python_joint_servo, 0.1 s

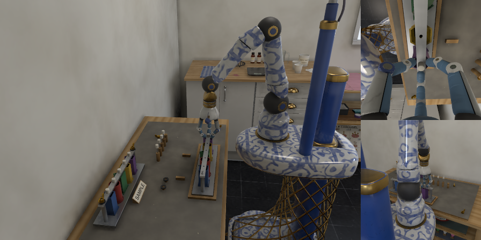R joints -26 6 -12 134 2 39 43, 363 81 1008, 2 1 -100, 86 -50 2, 25, tips 0 -20 146, 17 10 146, -18 10 146. Torso joints 590. Base. Camera 271 1263 1681, 17 -88 -45, -98 -17 -4
arm.servo_j([-0.459, 0.102, -0.206, 2.332, 0.033, 0.687, 0.755])
arm.gripper.move(0.025)
arm.move_thumb(0.000, -0.020, 0.146)
arm.move_index(0.017, 0.010, 0.146)
arm.move_middle(-0.018, 0.010, 0.146)
torso.move(0.590)
base.move(0.000, 0.000, 0.000)

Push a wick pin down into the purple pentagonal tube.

arm.servo_j([-0.458, 0.091, -0.208, 2.321, 0.031, 0.708, 0.755])
arm.gripper.move(0.027)
arm.move_thumb(0.000, -0.019, 0.146)
arm.move_index(0.018, 0.011, 0.146)
arm.move_middle(-0.021, 0.012, 0.148)
